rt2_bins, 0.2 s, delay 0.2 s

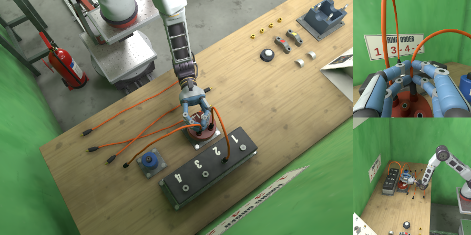R 974 -51 149, 92 -38 6, -37 -93 -5, 0, tips 19 -9 145, 18 7 144, -18 8 144, -18 -9 145. Base. Camera 1145 -248 926, -29 18 -94, 56 83 -2

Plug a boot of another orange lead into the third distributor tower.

0 128 129 123 128 128 128 255 128 133 122 128 124 118 128 124 118 128 132 118 128 128 128
